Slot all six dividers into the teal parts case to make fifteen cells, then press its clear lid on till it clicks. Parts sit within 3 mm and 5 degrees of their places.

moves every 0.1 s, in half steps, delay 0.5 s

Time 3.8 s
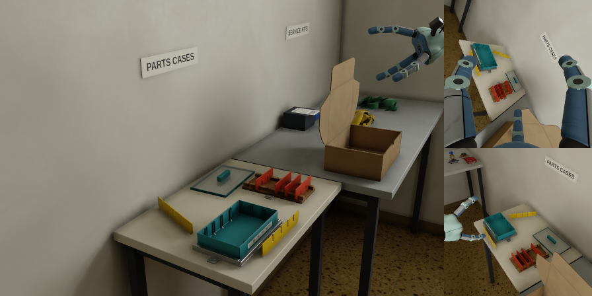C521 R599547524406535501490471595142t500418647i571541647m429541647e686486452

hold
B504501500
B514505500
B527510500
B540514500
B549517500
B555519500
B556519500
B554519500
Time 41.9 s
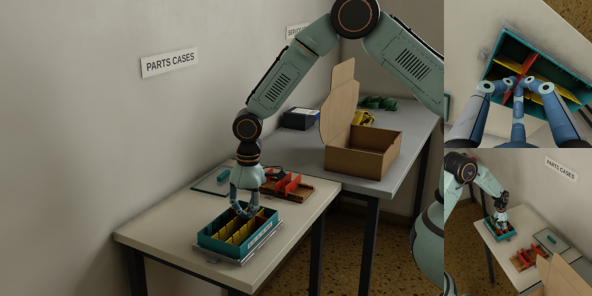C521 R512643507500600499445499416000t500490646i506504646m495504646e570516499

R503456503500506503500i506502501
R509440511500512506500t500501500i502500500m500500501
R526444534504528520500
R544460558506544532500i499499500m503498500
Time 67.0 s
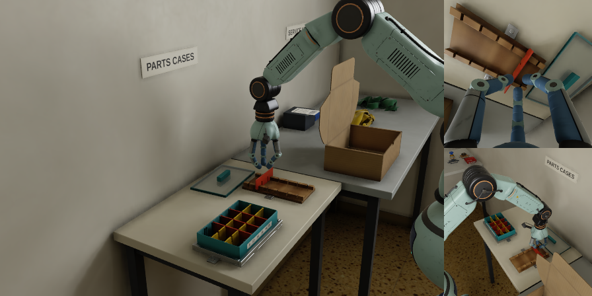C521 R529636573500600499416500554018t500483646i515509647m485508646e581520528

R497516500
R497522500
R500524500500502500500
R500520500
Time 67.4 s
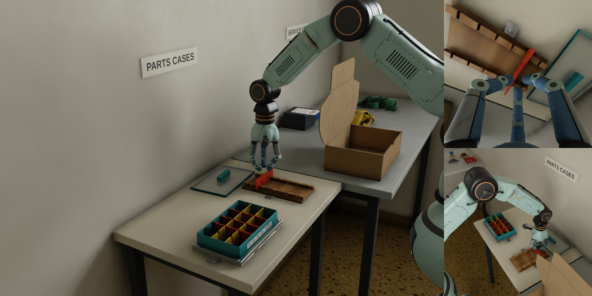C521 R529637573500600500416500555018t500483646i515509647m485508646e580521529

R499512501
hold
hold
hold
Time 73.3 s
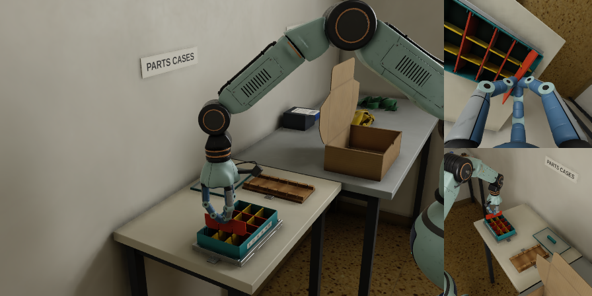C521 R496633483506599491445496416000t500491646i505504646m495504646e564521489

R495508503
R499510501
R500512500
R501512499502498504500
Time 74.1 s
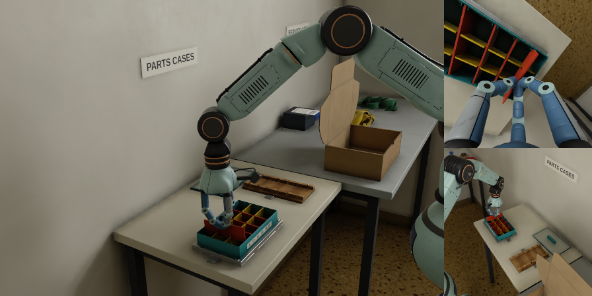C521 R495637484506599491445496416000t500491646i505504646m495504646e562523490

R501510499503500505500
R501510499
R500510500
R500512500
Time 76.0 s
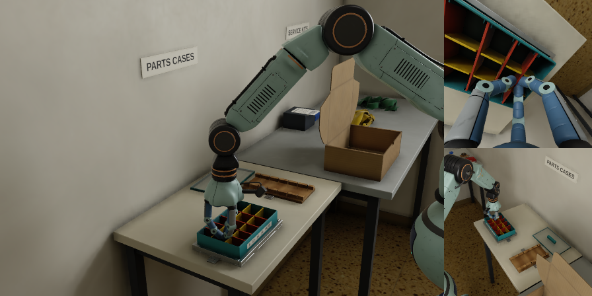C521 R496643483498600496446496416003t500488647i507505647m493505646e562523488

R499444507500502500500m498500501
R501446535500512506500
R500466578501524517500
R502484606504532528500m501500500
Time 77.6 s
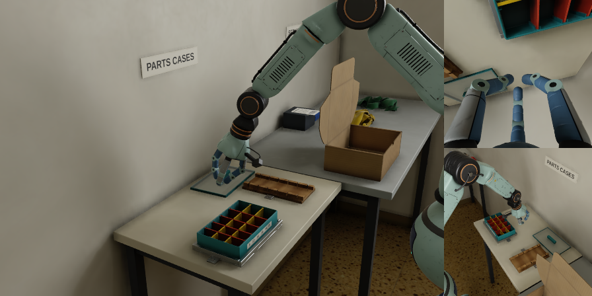C521 R495630538465593513408468478018t500483647i514508646m485509647e576512507

R495514590480532471500
R497520575483526477500
R498528560488520484500
R498534541494514489500
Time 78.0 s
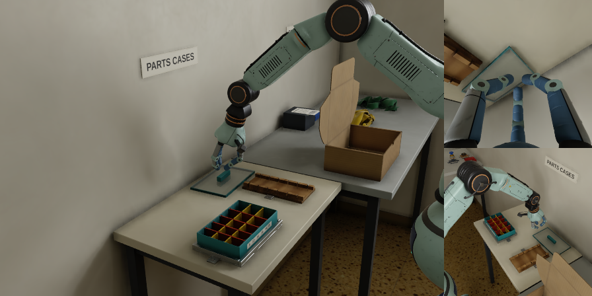C521 R495630563476596513405473519018t500483647i514508646m485509647e574520518

R497530521498508496500
R498518506
R499506501
R500502500500500500500
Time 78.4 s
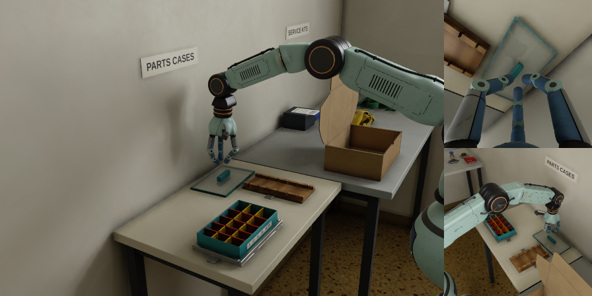C521 R495634582497600501410497544018t500483647i514508646m485509647e566544531

hold
hold
hold
R500506500t500493500i506504500m494503500
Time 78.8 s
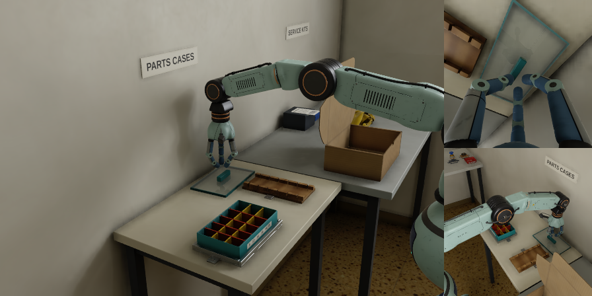C521 R495639586500600500412500548018t500483647i514508646m485509647e563559536

R500514500
R500522500501502501500
R503528500
R503528500
R500524500
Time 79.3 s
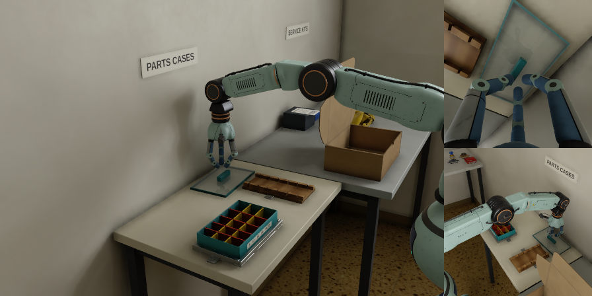C521 R494639586500600499412500548018t500483647i515508646m485509647e563560536

R499516501
R500510500
R500506500
hold
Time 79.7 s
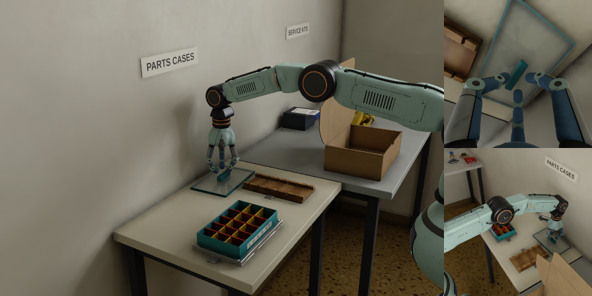C521 R495645586500600500413500549031t500476647i520512646m480511647e563560536

hold
hold
Rt500506500i496497500m505497500
hold
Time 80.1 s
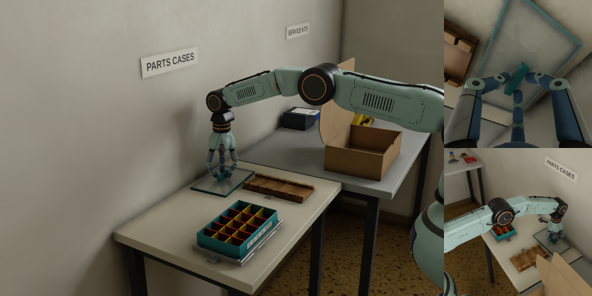C521 R495648586500600500413500549031t500476647i520512646m480512647e563562536

Rt500506500i496497500m505497500
Rt500500499i496498500
Rt500500499i495497500m501499499
hold
Ri495497499m500500499
Ri494496500
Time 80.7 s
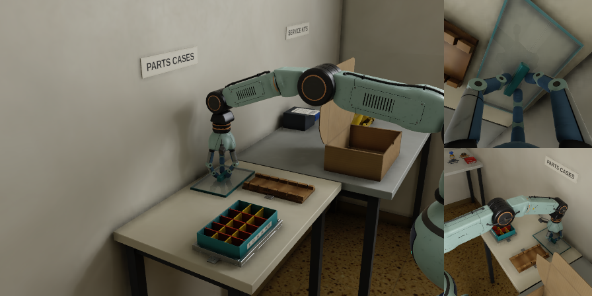C521 R495648586500600500413500549025t500480647i518510647m482510647e563563536

Ri494496499
Ri494496499
Rt500505498i493495496m505497498
Rt500516493i482488487m517490490
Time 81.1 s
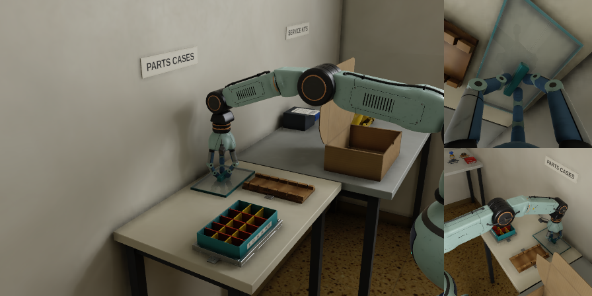C521 R495648586500600500413500549021t500479647i515509647m484509647e563563536

Rt500525487i472482477m527484481
Rt500527484i472480475m525484480
R500494500t500527484i477480478m520485484
R500484500
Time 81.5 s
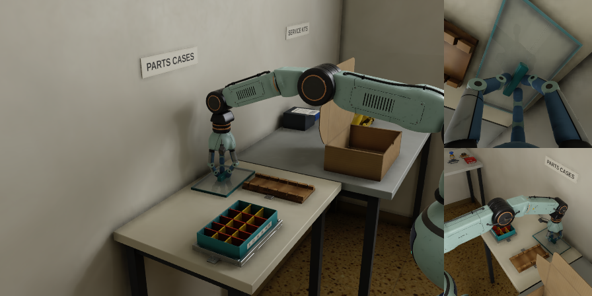C521 R495648586500600500413500549019t500478647i511507648m484509646e563563536

R501466499t500526485i478479479m519484484
R500446497503500503500i479479479
R501430487506500508500
R504430469512500516500i479478479
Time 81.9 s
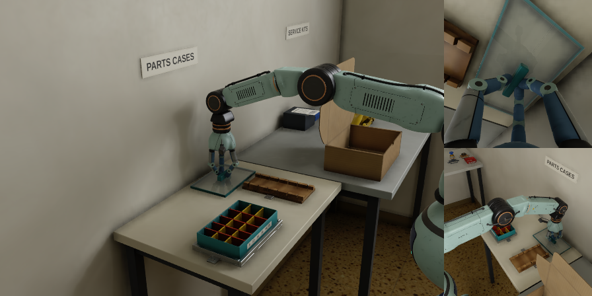C521 R495648586500600500413500549008t500481646i504507645m493507643e563563536

R507434456516502525500i480478479m518483485
R512450433519502530500
R515470411519500533500
R515486393512502529500i481477480m517483485
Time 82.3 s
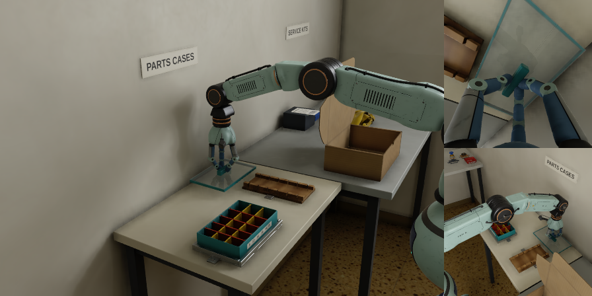C521 R495641586499600501413499549008t500481646i504507644m493506643e564557535

R516496383502502518500
R516502380495502509500
R514502382492502503500
R513500383489502501500
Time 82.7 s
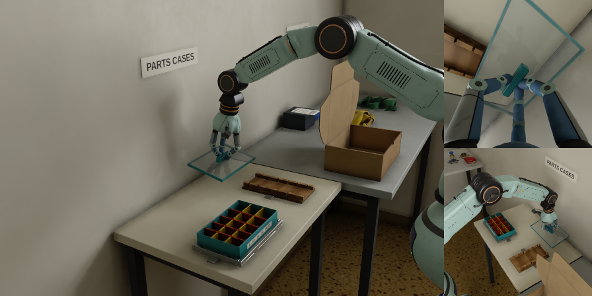C521 R496627576481597513415477548008t500481646i504506644m493506643e572527525

R513500380487502497500t500527484i482476480m516483486
R512502382486502485500
R509502385483502471500
R506506391482500463500i483476481m515483487
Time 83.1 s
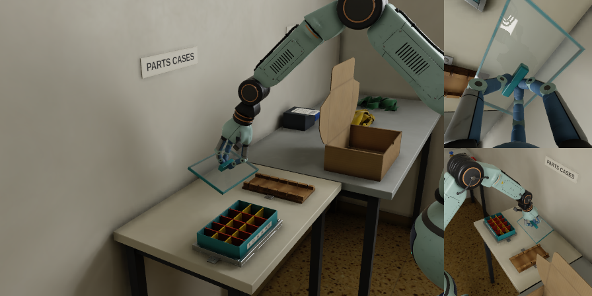C521 R498625551466592518421462548008t500480646i504506645m493506643e579511512

R506512401486500461500
R505520419491500468500
R506530439493500481500t500528483i484476481m513483487
R505532461495500490500
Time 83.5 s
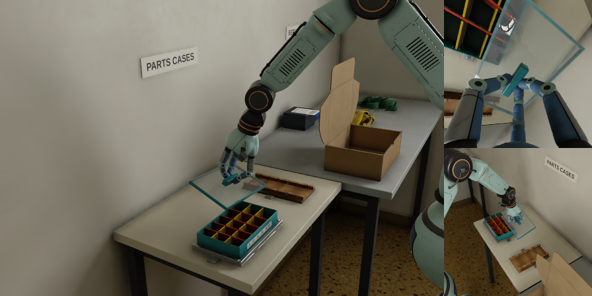C521 R501625525470595511421469552008t500480646i504506645m493506643e581506502

R502526483498500496500
R500514494t500529483i485475482m512484488
hold
hold
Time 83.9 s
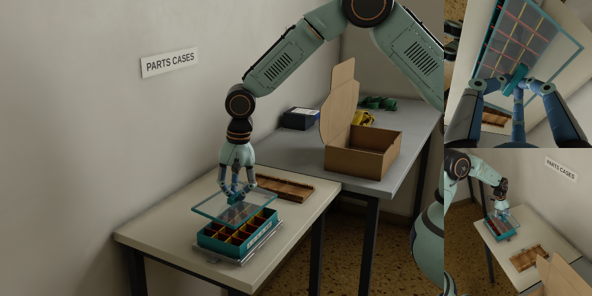C521 R503628504495600502417495555008t500480646i504505645m493505643e574511496

hold
Rt500529482i486474482m511483489
hold
R500500500
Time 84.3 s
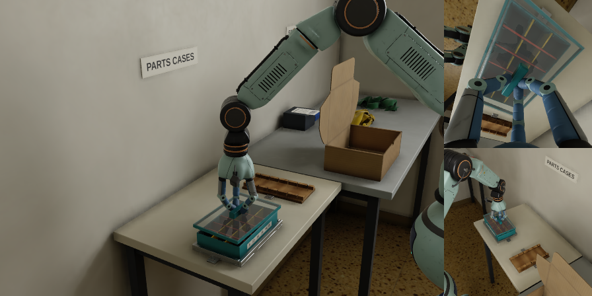C521 R504633498500600500416500555008t500480646i504505645m493505643e570514494

hold
Ri487475483m510483489
R499502501499496499500
R499504501498492496500
R499506501498494496500
R499508501t500530482m509482490
R501512501500498500500
R500512500
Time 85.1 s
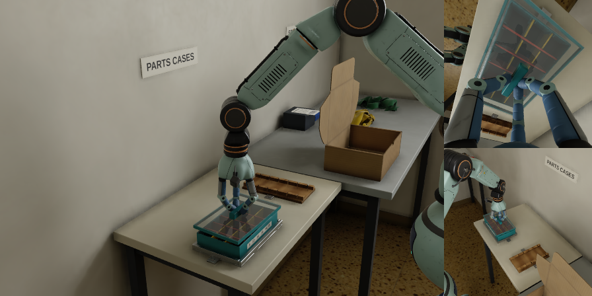C521 R504634498500600500416500555008t500480646i504505645m493505643e570514494

R500510500
R500510500i487476484m508481489
R500512500
R500510500
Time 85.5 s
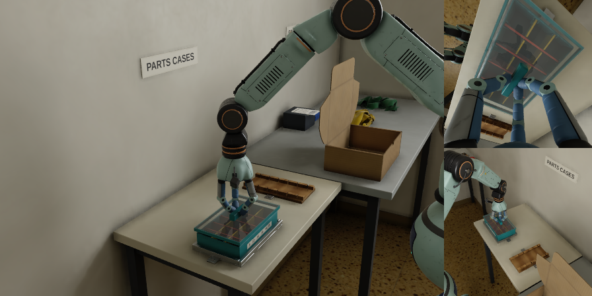C521 R504635499502600499414502552008t500480646i504505645m493505643e569516494

R500512500
R500518500
R500522500
R501526501t500527485i475483476m523487482
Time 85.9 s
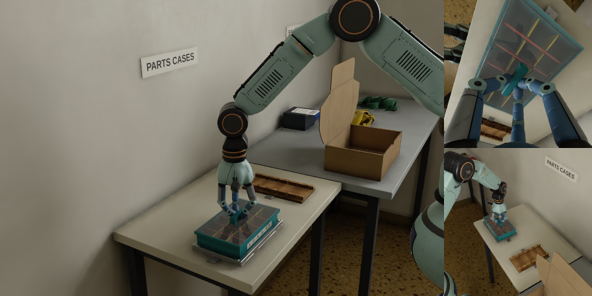C521 R504638499502600499414502551008t500480646i504505645m492505643e568517495

R501530501
R500534500
hold
R497502500t500526487m521486483
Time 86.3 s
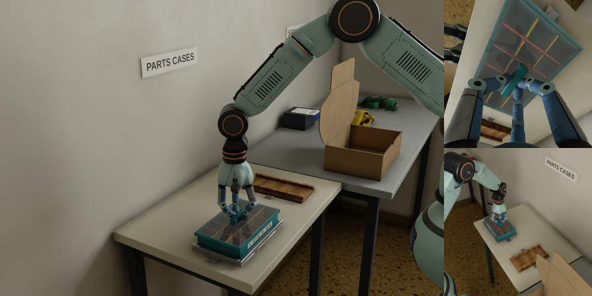C521 R504638499501600499414502551008t500479646i504505645m492505643e567518495

R499502501
hold
Rt500526486
hold
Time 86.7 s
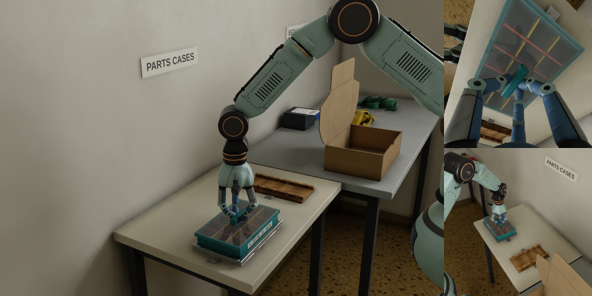C521 R504639498502600499414502551007t500480645i503506644m493506642e567518495

hold
R501500501t500520490i481485483m517488487
R501498501t500507497i493495495m506496496
R499496501t500499500i501500500m499500500
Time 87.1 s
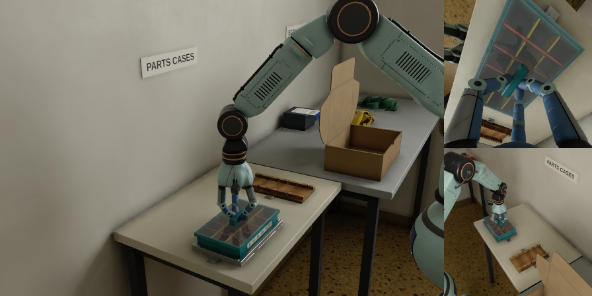C521 R504639498502600499414502551008t500481645i503506644m493506642e567518495

Rt500497500i502501500m497501500
R500496500t500496500i504502500m496502500
R500494500t500485500i520509501m485508502
R500486500t500484500i522509501m484508503
R500476500t500492501m486506503
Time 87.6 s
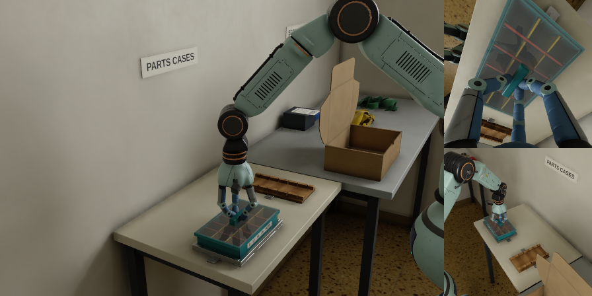C521 R504638499502600499414502551010t500480646i504507645m493507643e567518495

R501454499500500503500t500501501i509503501m492503502
R504434498502500507500m495502501
R508420500502500518500
R513418498503500532500
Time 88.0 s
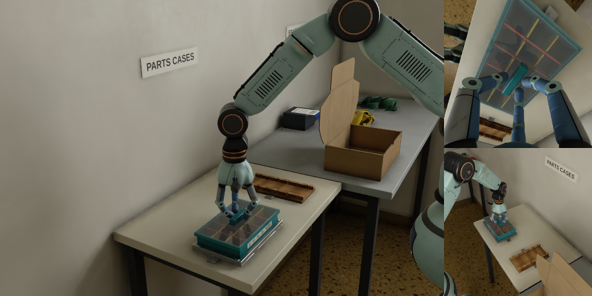C521 R504637499502600499414502551031t500469646i515512645m484512644e568517495

R518422498505500537500m499500500
R521428497505500534500
R518440498501500525500
R514454499501500514500
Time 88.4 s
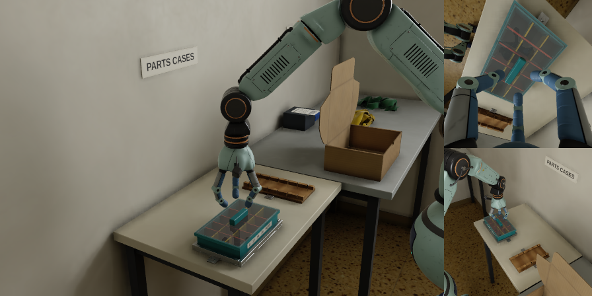C521 R504626499497600500414498551049t500466647i528517647m473516647e573511494

R508470500502500507500
R504482498
hold
hold
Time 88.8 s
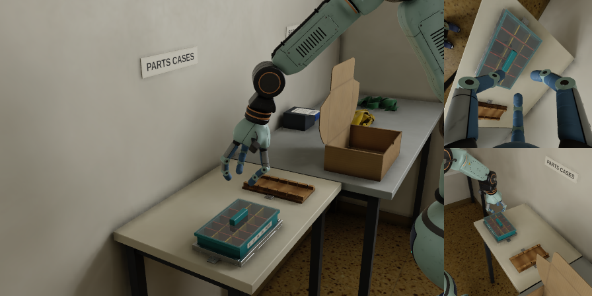C521 R508609498472596503418474550050t500467647i528517647m472516647e592497492

hold
hold
hold
hold
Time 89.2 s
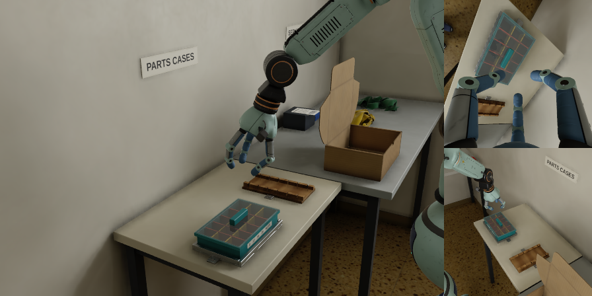C521 R509603498467594504419470550050t500467647i528517647m472516647e600493492

hold
hold
hold
hold
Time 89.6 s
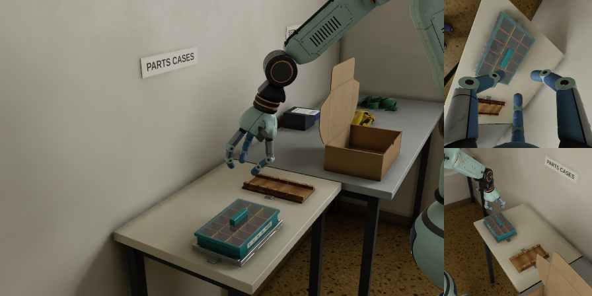C521 R509603498467594504419470550050t500467647i528517647m472516647e600493492

hold
hold
hold
hold
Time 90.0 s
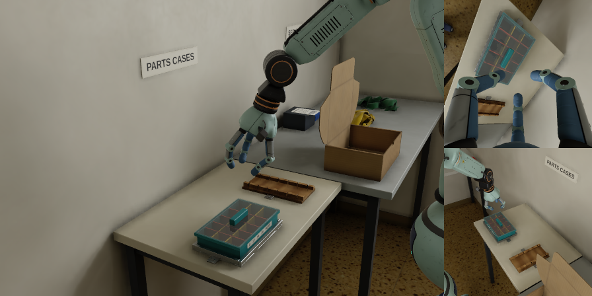C521 R509603498467594504419470550050t500467647i528517647m472516647e600493492

done
